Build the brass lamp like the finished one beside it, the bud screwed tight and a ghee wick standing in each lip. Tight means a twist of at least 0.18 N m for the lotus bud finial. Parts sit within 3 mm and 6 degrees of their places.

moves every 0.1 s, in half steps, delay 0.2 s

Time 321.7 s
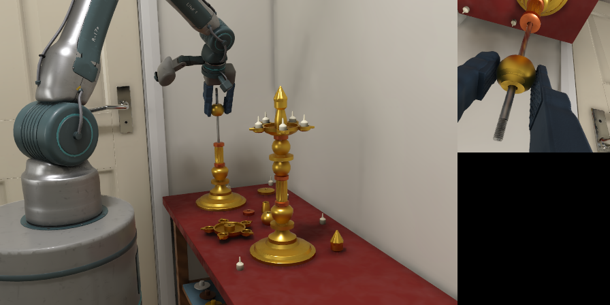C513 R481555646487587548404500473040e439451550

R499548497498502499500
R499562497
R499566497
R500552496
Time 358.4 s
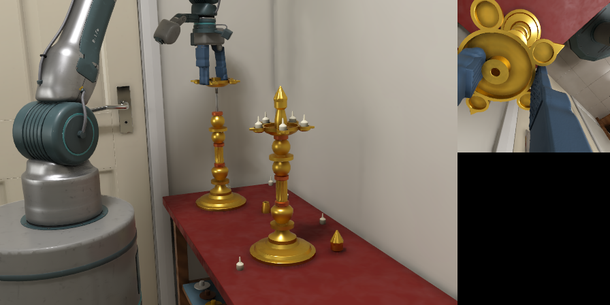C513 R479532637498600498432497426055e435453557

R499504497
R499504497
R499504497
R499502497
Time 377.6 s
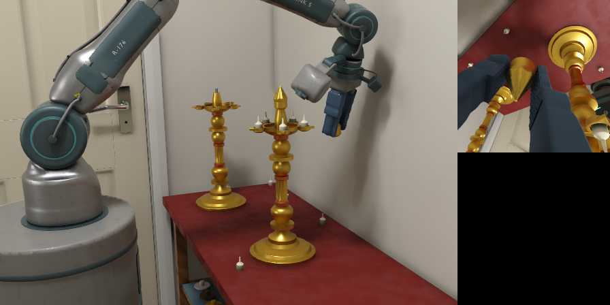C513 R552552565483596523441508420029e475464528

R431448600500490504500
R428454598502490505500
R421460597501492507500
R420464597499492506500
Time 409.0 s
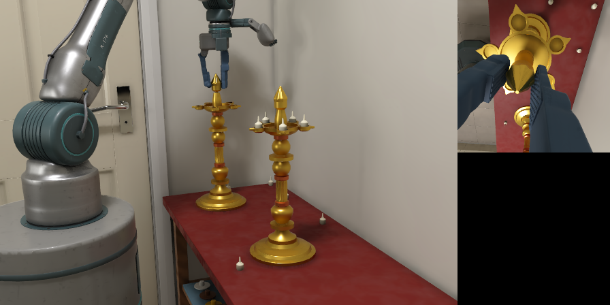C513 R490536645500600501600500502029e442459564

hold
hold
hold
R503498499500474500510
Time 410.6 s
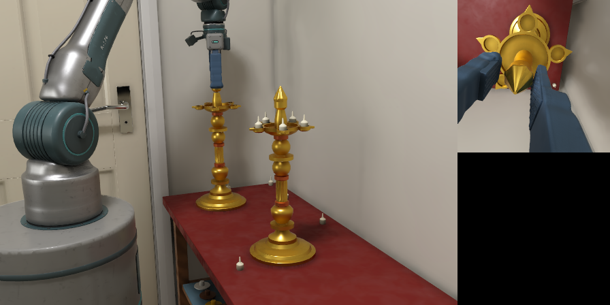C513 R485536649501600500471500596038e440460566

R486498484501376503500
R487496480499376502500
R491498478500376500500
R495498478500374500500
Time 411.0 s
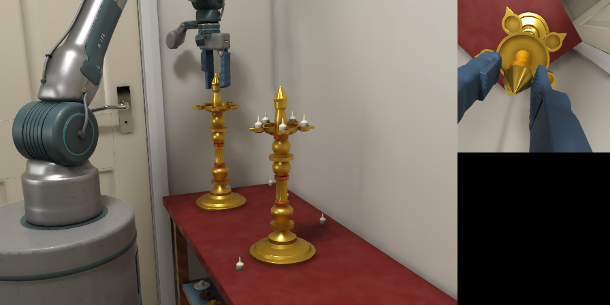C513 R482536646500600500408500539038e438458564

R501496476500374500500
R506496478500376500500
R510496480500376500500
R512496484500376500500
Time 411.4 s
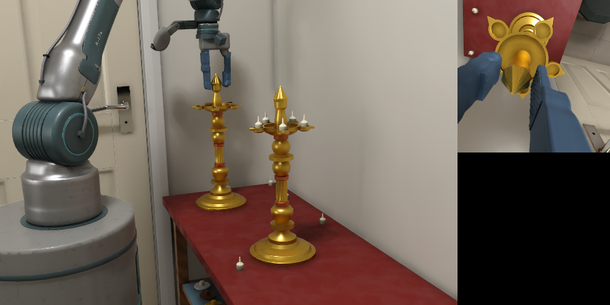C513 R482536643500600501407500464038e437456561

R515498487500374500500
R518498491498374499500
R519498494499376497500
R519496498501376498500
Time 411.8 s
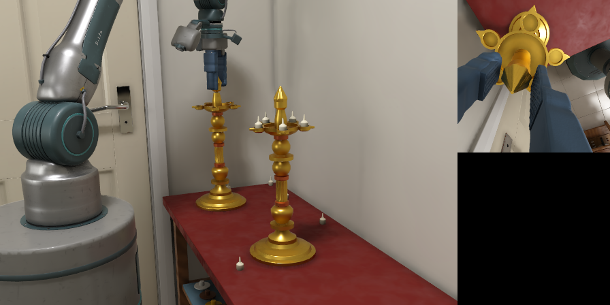C513 R486536640499600500479500402038e439456560

R515496501501380498500
R512498503500400500500
R506498505500426500500
R503498504500460500500
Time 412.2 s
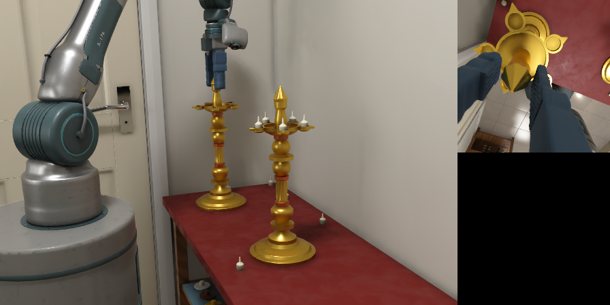C513 R489536641500600500557500418038e440457561

R500496500501484498500
hold
hold
hold
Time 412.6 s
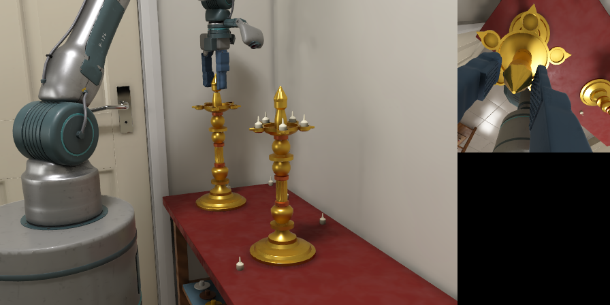C513 R489536641500600500571500430038e441458562

R495498497502526501485
R491496496500554500500
R486496493500588500500
R484496492500610500500
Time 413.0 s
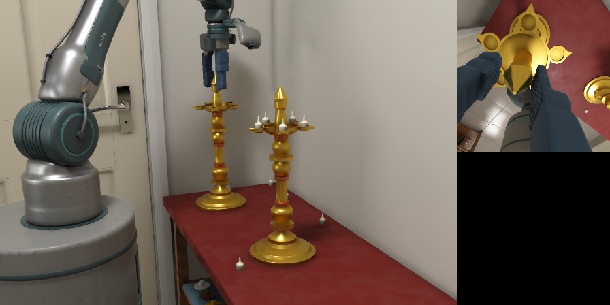C513 R489536641500600500558500418031e440457561

R483496494500622500500
R484496497500624500500
R484496501499626502492
R485496504499626502500
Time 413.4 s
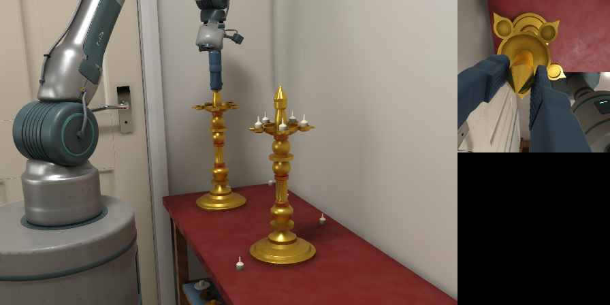C513 R486536641501600500481500402029e438456560

R486496506501626503500
R489496508501624503500
R493496510501624503500
R497496512500626500500
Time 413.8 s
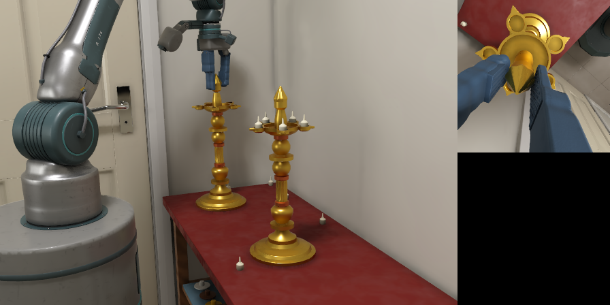C513 R483536643500600500412500453029e438456561

R499496511500626500500
R504496511502626501500
R506496510502624501500
R510496507502626501500
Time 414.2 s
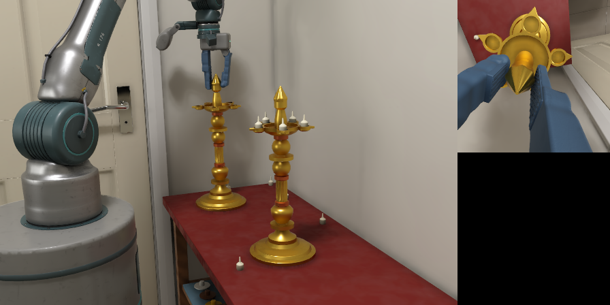C513 R483536646500600500407501538029e438458564

R511496505500626500500
R514496503500626500500
R514496498501624498500
R516496494501624498500
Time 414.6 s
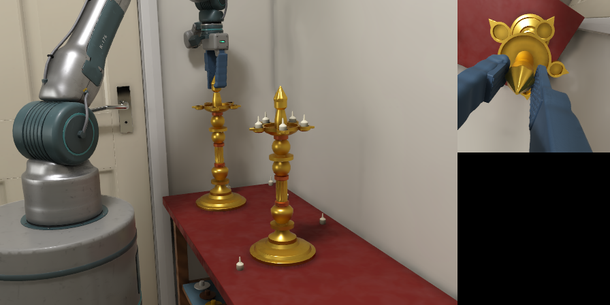C513 R485536648499600499470500595029e440460566

R515496492501626498500
R515496487500626500500
R512496484498624499500
R509496482498624499500
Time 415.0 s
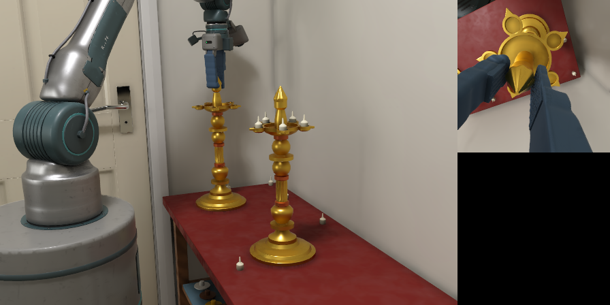C513 R488536648499600501555500584029e442461566

R505496480498626499500
R503496479498622499500
R501496480498600499500
R499496484497572501500
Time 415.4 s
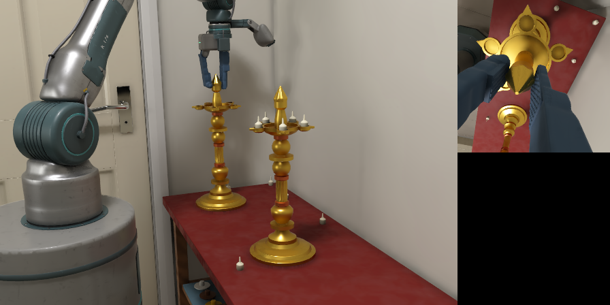C513 R490536645500600501599500511029e442459564

R499496488497540501500
hold
R498496495
hold
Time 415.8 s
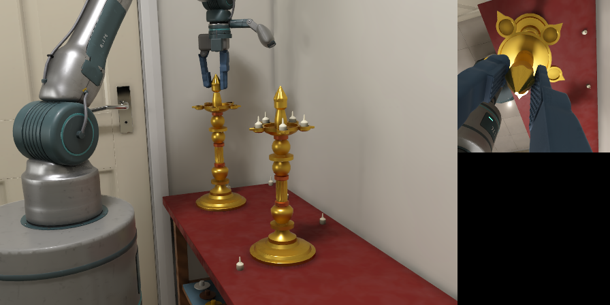C513 R490536644500600500597500477029e442459563

hold
R503496499500474500510
R505496503500446500509
R504496506500412500500
R498498513500388500500
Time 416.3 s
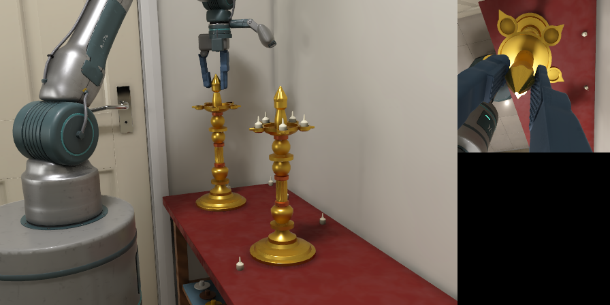C513 R491536644500600500600500493038e442460564

R491498518502376501500
R488498516502374501500
R484498510503376499500
R481498506503376499500
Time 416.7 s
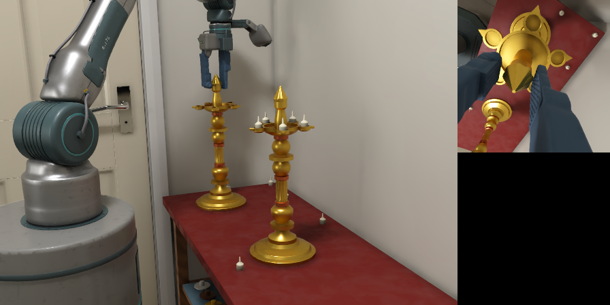C513 R490536648500600500573501569038e443461567

R479496501502376501500
R480496499502374501500
R480496495502374501500
R480496490500376500500
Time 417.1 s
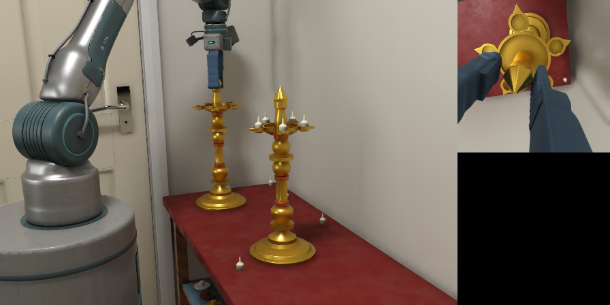C513 R487536649500600500505500600038e441461567

R482496487500376500500
R484498483500376500500
R489498481500376500500
R493496479500376500500
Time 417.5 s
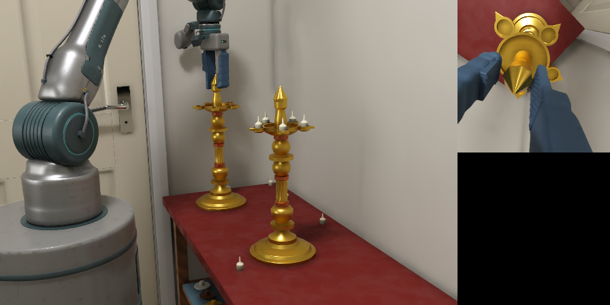C513 R483536647501600500419500559038e438458564

R497496479499374502500
R501496476499374502500
R506498478500376500500
R508498479500376500500
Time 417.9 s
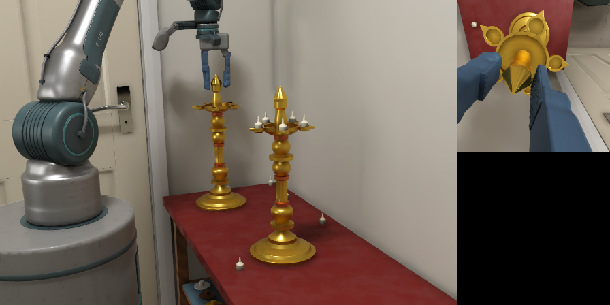C513 R482536643500600500403500475038e437456561

R511498483500376500500
R513496486500374500500
R518496491501374498500
R519496494501376498500
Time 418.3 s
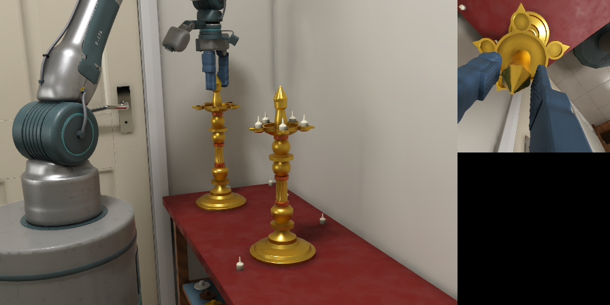C513 R484536640499600501458500409038e438455559

R519498498501376498500
R517498502501380498500
R513498504501398498500
R506496505501426498500
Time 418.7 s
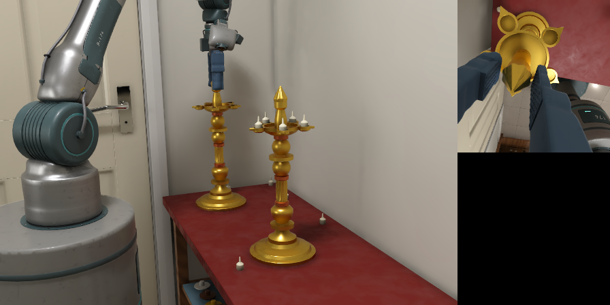C513 R488536640499600501533501405038e440456560

R501496503501460498500
hold
R499498497500498500500
hold
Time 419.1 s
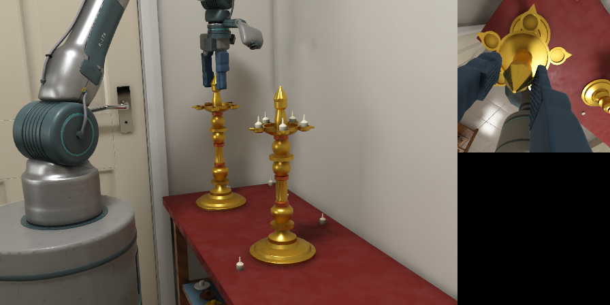C513 R489536642500600500571500429038e441457561

hold
R495496496500526500485
R491496496500554500500
R486496493500586500500
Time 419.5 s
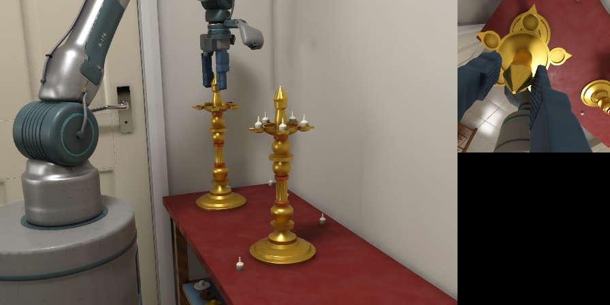C513 R489536642500600500570500429038e441458562

R484498492498610499500
R483498494498622499500
R483498498500624500500
R484498501500624500500
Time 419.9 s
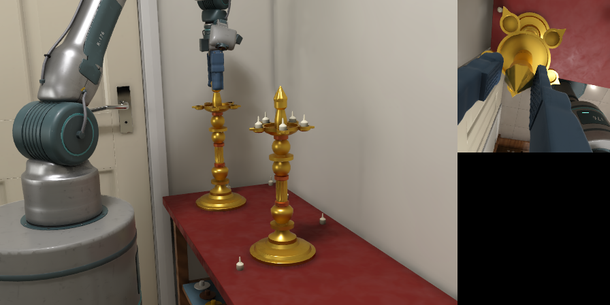C513 R486536641501600500502500400030e439456560

R485498504501626503500
R488498507501626503492
R489498508501626503500
R493498510500624500500
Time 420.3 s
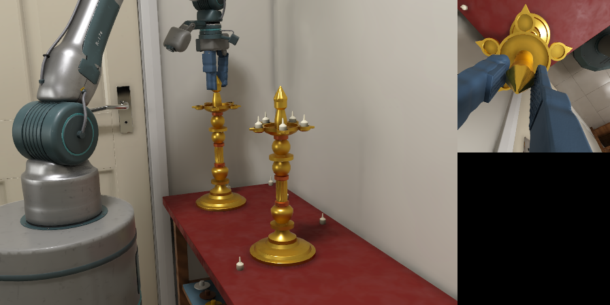C513 R484536642501600500424501435029e438456561

R497498512500624500500
R499498511502626501500
R504498511502626501500
R506498510502626501500
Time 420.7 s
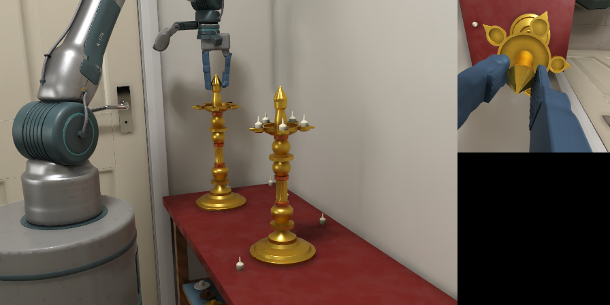C513 R483536645501600499400501505029e438457563

R510498507502626501500
R512498503500626500500
R513498502500626500500
R514498498500624500500
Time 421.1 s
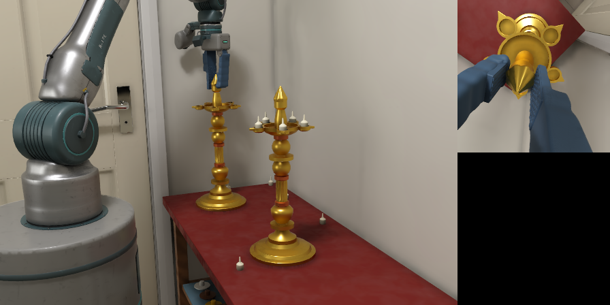C513 R485536648500600500450500587029e440460566

R514498494501624498500
R513498491501626498500
R512498488499626497500
R511498486498626499500
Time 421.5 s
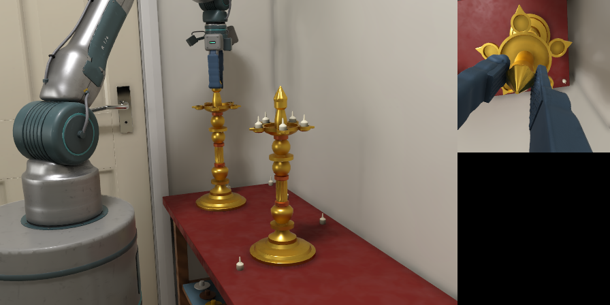C513 R488536648500600500535500594029e441461566

R509498482498624499500
R505498480500624500500
R502498481498620499500
R500498482498600499500
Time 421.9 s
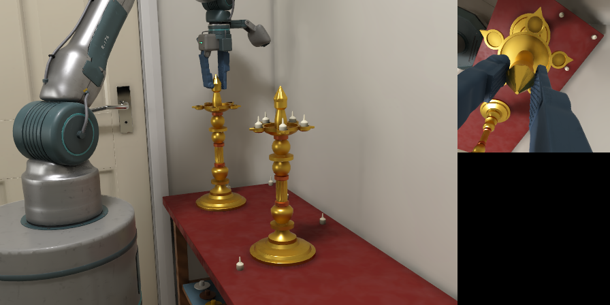C513 R490536646500600501595500533029e442460565

R498498486497574501500
R498498490500542500500
hold
hold
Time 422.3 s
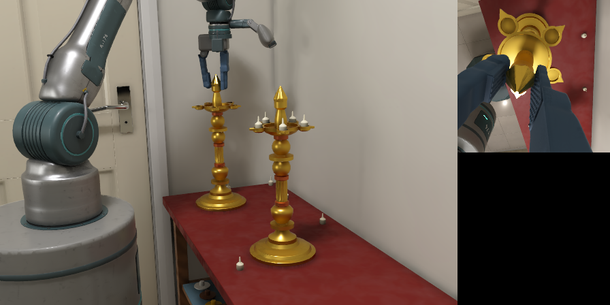C513 R490536644500600500598500478029e442459563

hold
R503496499500474500510
R505496503500446500509
R505498509500412500500
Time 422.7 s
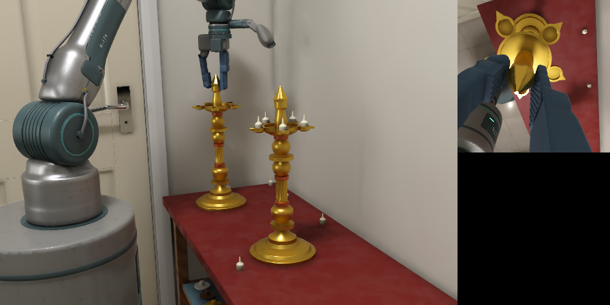C513 R490536644500600501598500482029e442459563

R500498513500388500500
R492498516500376500500
R486496515501376498500
R484496510503376499500
